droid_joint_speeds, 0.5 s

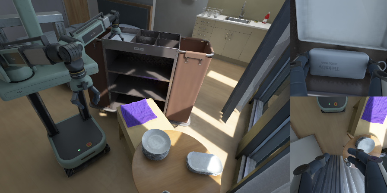R joints -21 107 159 0 -101 -69, 590 40 1113, 9 4 -99, 0 100 4, 45, tips 0 -32 145, 12 30 147, -12 30 147. L joints 106 106 47 -3 -103 113, -90 611 1075, -6 4 -100, 76 65 -2, 126, tips 0 74 144, 12 -73 145, -12 -74 145. Torso joints 680. Camera 1126 -104 1594, -56 52 -64, 65 76 6

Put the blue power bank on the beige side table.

[0.04, 0.01, -0.012, 0.00, -0.01, -0.03, 0.65, 0.000, 0.000, 0.000, 0.000, 0.000, 0.000, 0.000, 0.000, 0.000, 0.00, 0.07, -0.013, 0.01, 0.02, 0.00, 0.09, 0.000, 0.000, 0.000, 0.000, 0.000, 0.000, 0.000, 0.000, 0.000, 0.000]
